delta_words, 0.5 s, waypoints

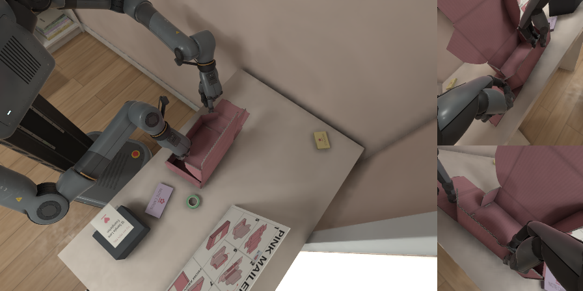R -129 834 333, -15 98 10, 87 18 -46, 0, tips 17 37 123, 24 51 125, 6 51 125, -13 49 121. L -39 829 537, -15 98 10, -49 -16 86, 0, tips 35 -77 94, 29 -109 121, 6 -41 64, -13 -37 60. Base. Camera 878, 1 92 38, 100 -1 0

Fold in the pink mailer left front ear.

R left 1 down 3 tipaway 0t505530486i498482491m500496498r500495498 L left 14 up 11 near 68 tipaway 8 cw 5 tipleft 11 open 1t500500501i500498499m500500500r500500500 B500500500
